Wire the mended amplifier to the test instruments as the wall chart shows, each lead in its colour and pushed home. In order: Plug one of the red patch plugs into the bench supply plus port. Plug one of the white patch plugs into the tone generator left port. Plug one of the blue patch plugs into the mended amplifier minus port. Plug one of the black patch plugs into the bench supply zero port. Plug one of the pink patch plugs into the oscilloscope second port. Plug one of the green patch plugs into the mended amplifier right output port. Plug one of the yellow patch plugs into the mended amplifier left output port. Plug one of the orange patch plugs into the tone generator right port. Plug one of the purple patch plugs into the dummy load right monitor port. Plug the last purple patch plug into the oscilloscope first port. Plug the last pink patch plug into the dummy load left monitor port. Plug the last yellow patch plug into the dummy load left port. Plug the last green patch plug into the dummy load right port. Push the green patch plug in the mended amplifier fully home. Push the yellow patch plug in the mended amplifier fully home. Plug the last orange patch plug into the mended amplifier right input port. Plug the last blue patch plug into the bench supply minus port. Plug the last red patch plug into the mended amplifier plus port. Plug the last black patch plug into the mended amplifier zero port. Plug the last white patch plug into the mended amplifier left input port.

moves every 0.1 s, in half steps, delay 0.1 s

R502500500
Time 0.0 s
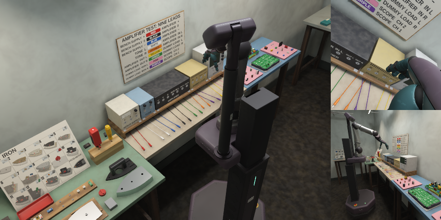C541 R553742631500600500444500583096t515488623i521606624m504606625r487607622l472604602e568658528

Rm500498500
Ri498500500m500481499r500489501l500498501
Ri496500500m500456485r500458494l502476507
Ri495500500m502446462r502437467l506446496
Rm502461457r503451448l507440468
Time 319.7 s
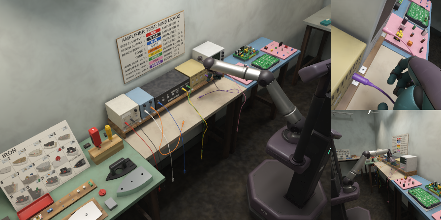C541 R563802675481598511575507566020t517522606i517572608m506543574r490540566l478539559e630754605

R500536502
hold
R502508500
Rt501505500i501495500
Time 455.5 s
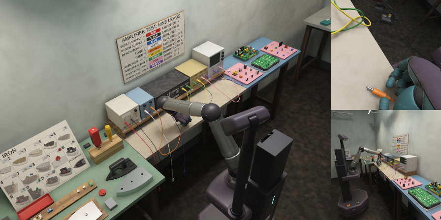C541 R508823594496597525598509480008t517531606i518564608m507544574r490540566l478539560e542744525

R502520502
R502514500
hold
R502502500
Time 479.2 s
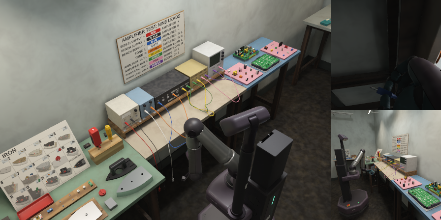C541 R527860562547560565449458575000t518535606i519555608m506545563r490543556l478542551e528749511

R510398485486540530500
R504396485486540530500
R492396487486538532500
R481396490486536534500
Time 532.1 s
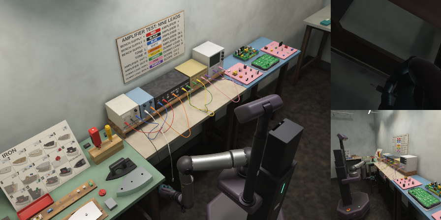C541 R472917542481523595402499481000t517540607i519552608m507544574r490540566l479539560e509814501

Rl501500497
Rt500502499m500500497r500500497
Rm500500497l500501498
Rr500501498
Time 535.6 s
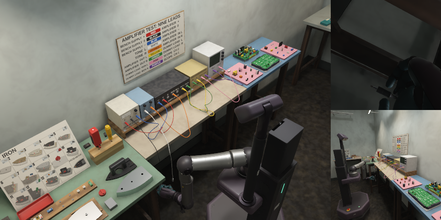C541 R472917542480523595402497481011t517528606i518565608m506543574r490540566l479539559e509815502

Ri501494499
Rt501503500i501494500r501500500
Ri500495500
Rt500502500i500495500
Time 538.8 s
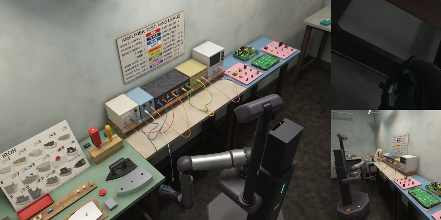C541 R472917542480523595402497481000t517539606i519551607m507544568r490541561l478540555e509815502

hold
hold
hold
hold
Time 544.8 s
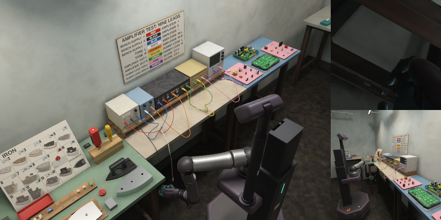C541 R473914538459522588410500457018t517524607i517570608m507543575r490540566l478539559e510812499

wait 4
R496498497500516500500
R491498493500530500500
R487500490500544500500
R489500489500546500500
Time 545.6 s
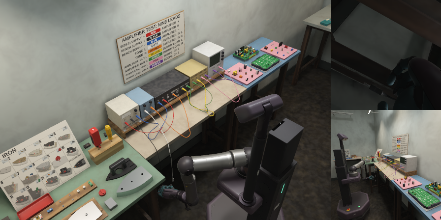C541 R472914538467522592406500466018t517524607i517570608m507543575r490540566l478539559e510812499

R493500491500536500500
hold
hold
hold
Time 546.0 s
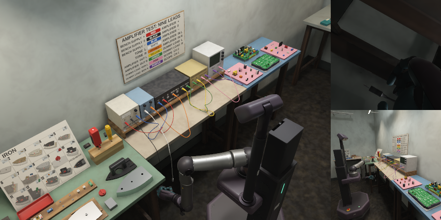C541 R472915536484522596401500483018t517524607i517570608m507543575r490540566l478539559e510812499

hold
hold
R495504509498500502500t500502499i500498499m500500499
R490508517496500502500t500504498i500496498m500500498r500500498l501501499
R489510524494500503500t500501500i500499500m499500500r499500500l501500500
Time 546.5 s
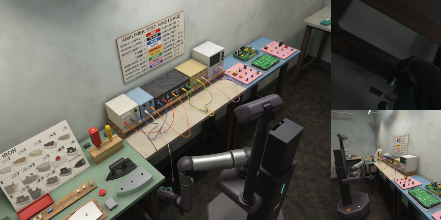C541 R471915537484523596401500484015t517526606i517568607m507543574r490540565l479539559e510812499

R491510525496500502500t500503499i500497499m500500499r500500499l500500499
R493508527t500499501i500500501m500500501r500500501l500500501
R495506525t500503499i501496499m500500499r500501499l500500499
Rt500500501i500499500m500500501r500500501l500500501
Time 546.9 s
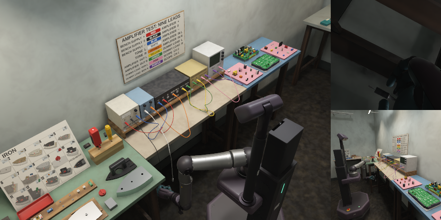C541 R470917541484524596401498484012t517527606i518566607m506543574r490540565l479539559e509814502

R499500508t500504499i500496499m500500499r500500499l500500499
Rt500501500i500499500m500500501r500500501l500500501
Rt500504499i500496499m500500498r500500499l500500499
Rt500503501i500497501m500500501r500500501l500500501
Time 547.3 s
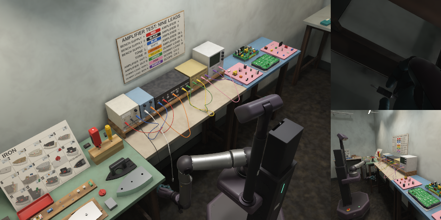C541 R469917542484524596401498484008t517530605i518564607m506543573r490540565l478539559e509814502

Rt500503501i500497501
Rt500503501i500497501
Ri500496500
Rt500503500i500495500
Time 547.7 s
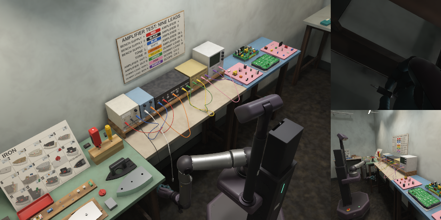C541 R469917542484524596401498484002t517534607i518559608m506543574r490540566l478539560e509814502

Rt500503500i500495500
Rt500499499i500499499
Rt501502497i501497497m500500499r500500499l501500498
Rt501506496i501494496m500500497r500500497
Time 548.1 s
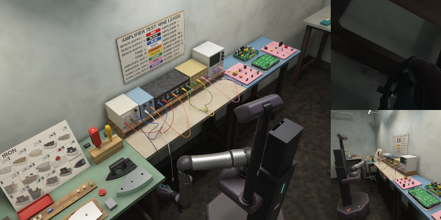C541 R469917542484524596401498484001t517534606i518557608m506543574r490540566l478539560e509814502

Rt501508497i501494497l501500497
Ri501493497m500500497r500500497
Rm500500497r500500497l501500497
Rt501507497m500500497r500500497
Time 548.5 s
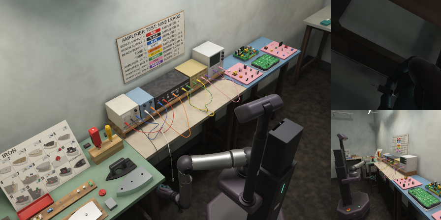C541 R469917542484524596401498484000t518536605i519556607m507543570r490540562l479539557e509814502

Ri501494498m500500497r500500497l500500498
Rt500502500i500498500m500500497r500500497l500500498
Ri500498500m500500497l500501498
Rm500500497r500501498l500501498
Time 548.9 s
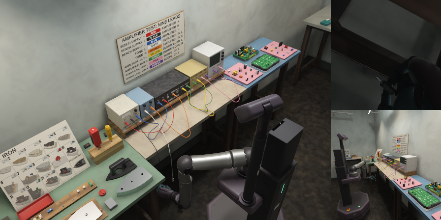C541 R469917542484524596401498484000t518540605i519551606m507543565r491540558l479539553e509814502

Rt500503499m500501498
Ri500497499
Rt499500500i500501500m500501501r499500501
Rt499492501i498510501m500500502r500499502l500499503
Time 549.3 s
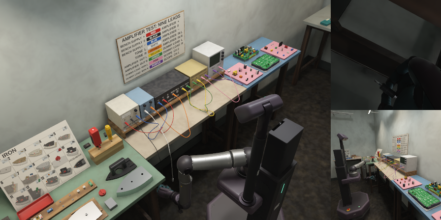C541 R469917542484524596401498484000t518540605i519551606m507544563r491541557l479540552e509814502

Rt499485502i498519501m500500506r500500506
Rt499484501i497518501m500498507r500500505l500499506
Rm500499508r500500504
Ri500504500
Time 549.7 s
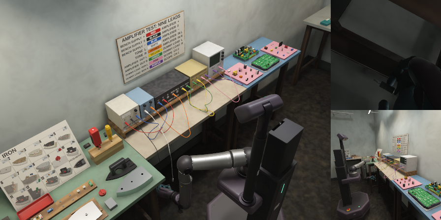C541 R469917542484524596401498484017t517525607i517570608m507543570r490540563l479539557e509814502

Ri500501500r500500502l500500502
hold
R502498498r500500502
R503496492
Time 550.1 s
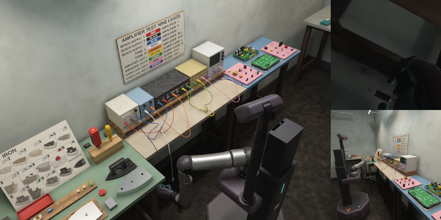C541 R469917542484524596401498484020t516522606i517572608m507543574r490540566l478539560e509814502

R504494485
R504494481
R504494485
hold
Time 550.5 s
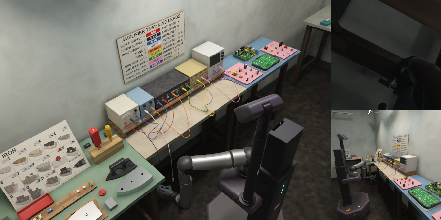C541 R470917540484524596401498484020t516522606i517572608m507543574r490540566l478539560e509813501

hold
hold
hold
hold
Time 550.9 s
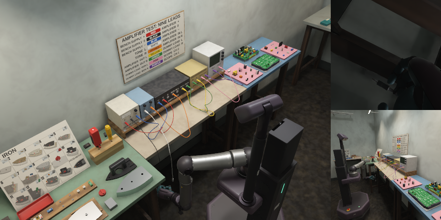C541 R470916540484524596401498484020t516522606i517572608m507543574r490540566l478539560e509813501

hold
hold
hold
hold
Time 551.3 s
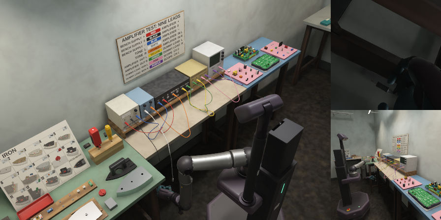C541 R470916540484524596401498484020t516522606i517572608m507543574r490540566l478539560e509813501

hold
hold
hold
hold
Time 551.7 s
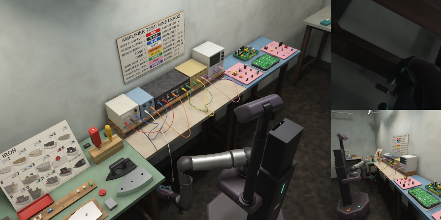C541 R470916540484524596401498484020t516522606i517572608m507543574r490540566l478539560e509813501

hold
hold
hold
hold
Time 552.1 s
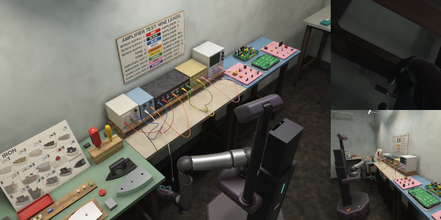C541 R470916540484524596401498484020t516522606i517572608m507543574r490540566l478539560e509813501

hold
hold
hold
hold
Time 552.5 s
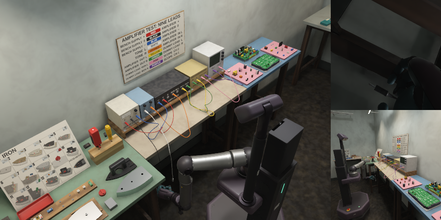C541 R470916540484524596401498484020t516522606i517572608m507543574r490540566l478539560e509813501

hold
hold
hold
hold
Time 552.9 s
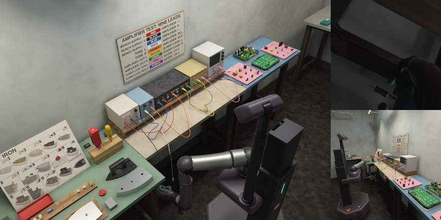C541 R470916540484524596401498484020t516522606i517572608m507543574r490540566l478539560e509813501

hold
hold
hold
hold
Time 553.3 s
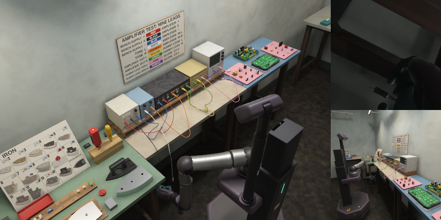C541 R470916540484524596401498484020t516522606i517572608m507543574r490540566l478539560e509813501

hold
hold
hold
hold
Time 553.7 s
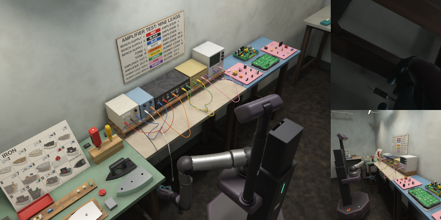C541 R470916540484524596401498484020t516522606i517572608m507543574r490540566l478539560e509813501

hold
hold
hold
hold
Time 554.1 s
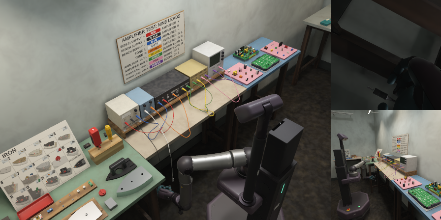C541 R470916540484524596401498484020t516522606i517572608m507543574r490540566l478539560e509813501

hold
hold
hold
hold
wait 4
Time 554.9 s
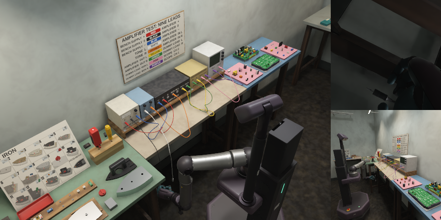C541 R470916540484524596401498484020t516522606i517572608m507543574r490540566l478539560e509813501

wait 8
R500498500500512500500
R500498500502524498500
R500498500502532498500
R502496500504534498500
R502496500502526498500
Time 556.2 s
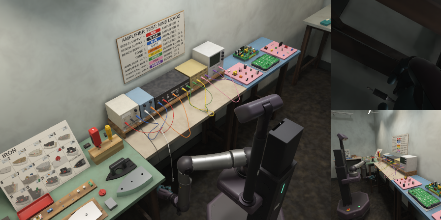C541 R470916540493524597400499493020t516522606i517572608m507543574r490540566l478539560e509814501

hold
hold
hold
hold
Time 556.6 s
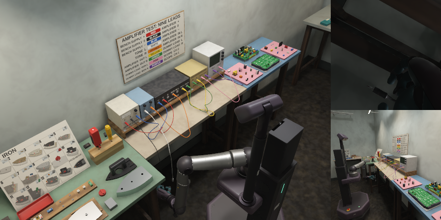C541 R471916540504523597400500504020t516522606i517572608m507543574r490540566l478539560e509814502

hold
R501502506500500502500t501505500i501495500e499508506
R502504512501500504500e498514512
R502506516i501495500e498514512
R502504516i500497500
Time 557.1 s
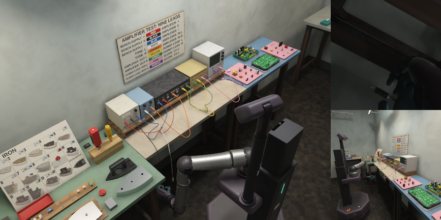C541 R471917541504523597400499505014t517526606i518568608m507543574r490540566l478539560e509815502

R502502512500500502500t500501500
Rt500499500
Rt500501499i500497499m500501499r500500499l501500499
Rt500501500i499500500m500501500r499500500l501500500
